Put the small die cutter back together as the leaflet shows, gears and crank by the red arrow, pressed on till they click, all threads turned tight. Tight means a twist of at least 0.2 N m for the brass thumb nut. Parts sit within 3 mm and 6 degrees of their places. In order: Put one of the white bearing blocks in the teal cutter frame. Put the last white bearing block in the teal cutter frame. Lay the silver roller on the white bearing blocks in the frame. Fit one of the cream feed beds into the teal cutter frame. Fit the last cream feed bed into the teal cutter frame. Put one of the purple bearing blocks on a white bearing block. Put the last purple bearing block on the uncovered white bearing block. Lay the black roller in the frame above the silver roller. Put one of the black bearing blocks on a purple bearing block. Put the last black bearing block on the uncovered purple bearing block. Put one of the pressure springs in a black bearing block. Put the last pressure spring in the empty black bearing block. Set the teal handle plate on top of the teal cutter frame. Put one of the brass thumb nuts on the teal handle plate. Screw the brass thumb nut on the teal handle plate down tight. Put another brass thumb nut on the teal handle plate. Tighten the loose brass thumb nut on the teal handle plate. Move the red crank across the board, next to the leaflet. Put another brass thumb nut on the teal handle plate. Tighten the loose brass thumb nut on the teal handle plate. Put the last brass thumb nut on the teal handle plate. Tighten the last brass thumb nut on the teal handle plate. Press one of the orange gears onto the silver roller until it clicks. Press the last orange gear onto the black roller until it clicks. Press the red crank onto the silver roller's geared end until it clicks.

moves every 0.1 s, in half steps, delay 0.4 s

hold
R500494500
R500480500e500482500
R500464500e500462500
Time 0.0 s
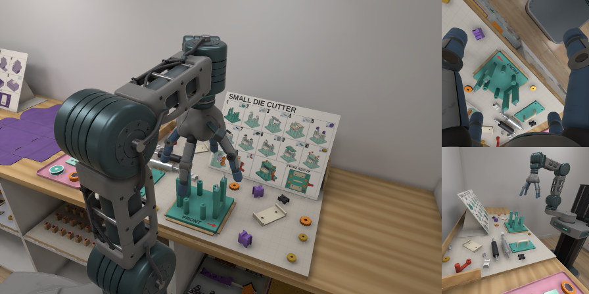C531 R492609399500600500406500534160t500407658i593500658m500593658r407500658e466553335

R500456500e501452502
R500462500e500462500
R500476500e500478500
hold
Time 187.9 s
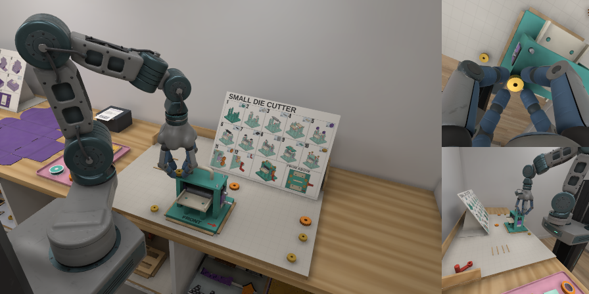C531 R475637435501600500576499434029t500476657i524500657m500524657r476500658e411544412

R502502499498376501500t500500503i502500504m500502504r498500504
R503502500500376500500t500502499i497500499m500497499r503500499
R501500502500376500500t500513493i481500489m500481489r519500489
R500500500499378498500t500501500i500500501m500499500r501500500
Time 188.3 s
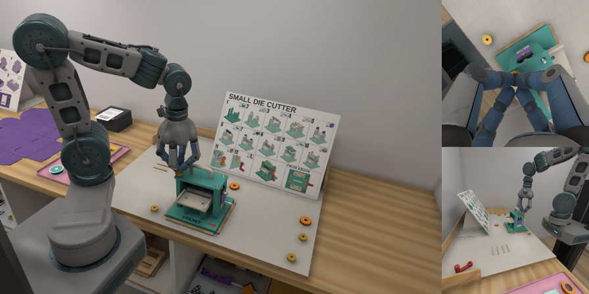C531 R474635435501600500600499496008t500486655i512500654m500513654r487500654e411544412

R500500500497378500500t500498502i503500502
R500500500497376500500
R500500500498376501500
R500500500498376501500
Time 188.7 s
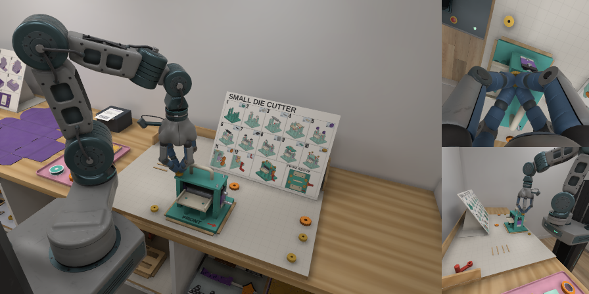C531 R474635435501600500566499575004t500489656i511500655m500511655r489500655e411544412

R500500500500376500500
R500500500500376500500e500500500
R500500500498376501500
R500506500499404498500
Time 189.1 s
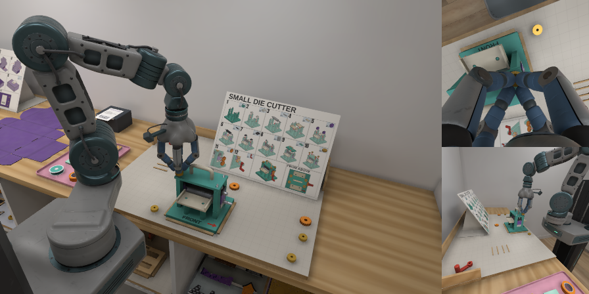C531 R475635435501600500483500599008t500487658i513500657m500514657r487500657e411545411

R499516498500452500500
R499516498500512500500e503494510
R500508500500572500500
R500508500500610500500t500499500
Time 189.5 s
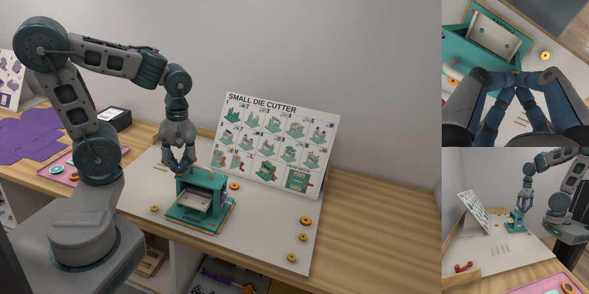C531 R474635435500600500412500548008t500487658i513500657m500514657r487500657e411545410

R500508500501622502500
R500508500500624500500i501500500r499500501
R500508500500624500500
R500508500500626500500t500498501m500500501
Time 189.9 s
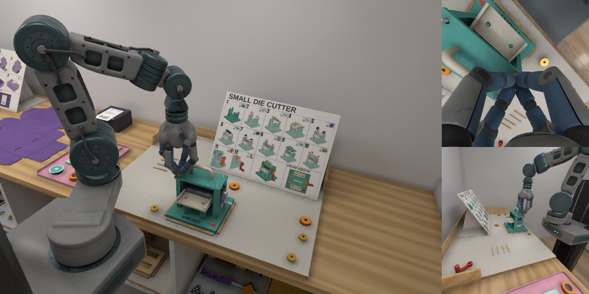C531 R475637435501600500413501548008t500487657i513500657m500514657r487500657e412544411

R500508500503626500500r498500501
R500508500503624500500i501500501
R502508499501624502500
R502508499501624502500
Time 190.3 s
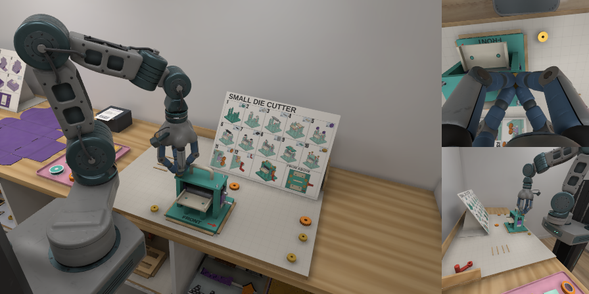C531 R474637435501600500480501598008t500487657i514500657m500514657r487500657e412544411

R502508499501624502500
R499508498500624500500r497500502
R499508498500626500500
R499508498501626502500
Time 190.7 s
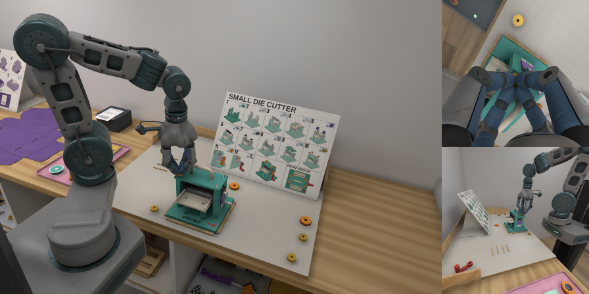C531 R474637435501600500563499578008t500487657i514500657m500513658r487500657e412544412

R499510498503624500500
R499510498501624502500t500498502
R499510498500624500500r496500502
R499510498500624500500m500501500
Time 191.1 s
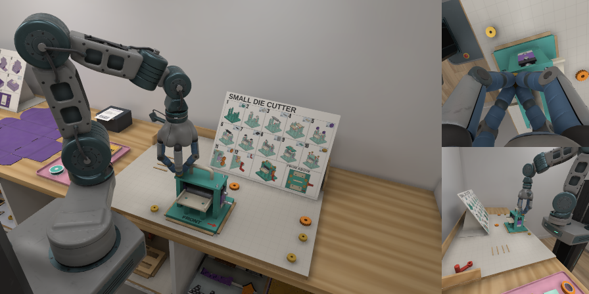C531 R475637435501600500600499501008t500487657i514500657m500513658r487500657e411544412

R499510498502624499500
R499510498503624500500
R500510500501624502500t500497501m500501500
R500510500500624500500r495500502
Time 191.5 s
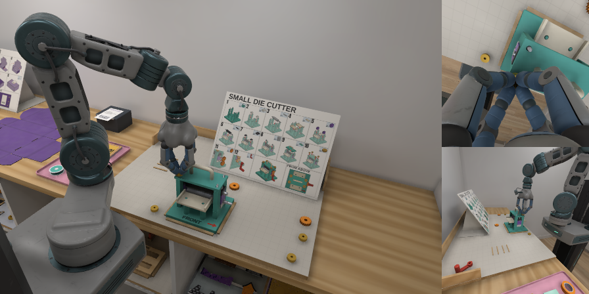C531 R475637435501600500565499424008t500487658i514500658m500513658r487500657e412544412

R500510500500624500500
R500510500500600500500t500497501
R500510500498552501500
R500510500498516501500
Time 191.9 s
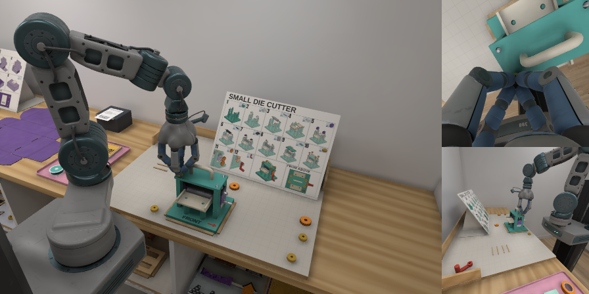C531 R475637435501600501483501401008t500487658i514500658m500514657r487500657e412544413

hold
Rm500502501
R500508500r494500503
R500500500
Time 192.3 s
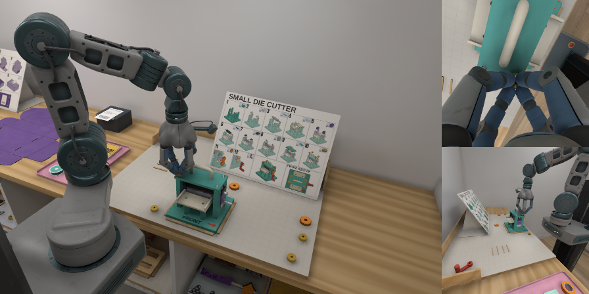C531 R475637435501600500427501432008t500486657i514500658m500514657r487500657e412544413

R500492500500494500500i499500500
R500490500500452500500i499500500m500500501
R499494498500406500500t500501499m500499500r501500499
R500500500498382501500t500502499r504500498
R500500500497378500500
